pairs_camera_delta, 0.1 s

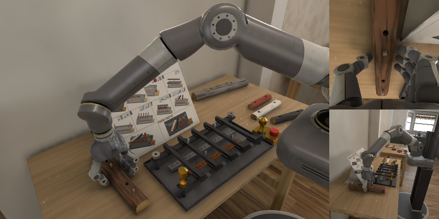R -170 226 797, 9 83 55, 77 -41 49, 64, tips 0 -45 176, 30 43 178, 0 43 178, -30 43 178. Base. Camera 644, -6 -84 -54

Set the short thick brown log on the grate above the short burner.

position x=-1 y=+1 z=-1 rotation rx=+0.1 ry=-0.5 rz=+0.0 grip=-7 thumb thumb_x=+0 thumb_y=+7 thumb_z=+0 index index_x=+0 index_y=-3 index_z=+0 middle middle_x=+0 middle_y=-4 middle_z=+0 ring ring_x=+0 ring_y=-4 ring_z=+0 | base forward=+0 left=+0 turn_left=+0.0
